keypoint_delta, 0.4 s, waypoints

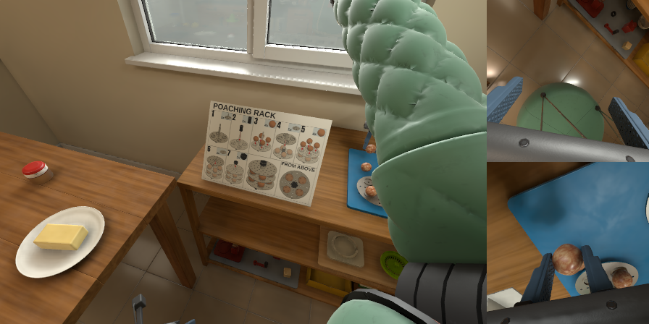R 511 554 683, -13 96 -24, 88 0 -47, 35. L -200 747 130, 12 93 35, 97 -18 14, 110. Base. Camera 1438, 0 68 73, 100 0 0

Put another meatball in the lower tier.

R455486412527501466531500515 L500500500499500500500500500 B500500500
